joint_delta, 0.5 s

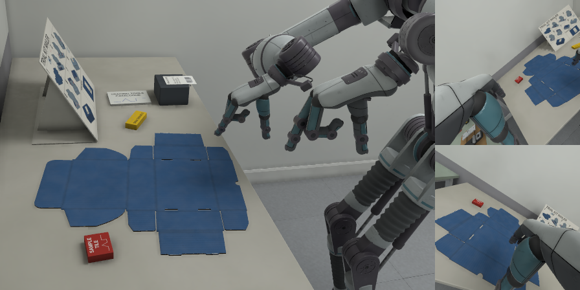R joints 67 19 -71 125 14 -109 75, 545 98 161, 6 -1 -100, 100 0 6, 81, tips 21 -13 152, 21 121 155, 8 54 93. L joints 9 60 39 134 68 -94 20, 473 476 347, 0 0 -100, -100 4 0, 83, tips 21 13 152, 22 -126 154, 9 -55 93. Torso joints 509. Base. Camera 819 1204 772, -16 -85 -50, -99 13 10

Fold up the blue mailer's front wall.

R476511478481462541505474t500521501i500485499m500500500 L607555238455529661392472t500480501i500519501m500500500
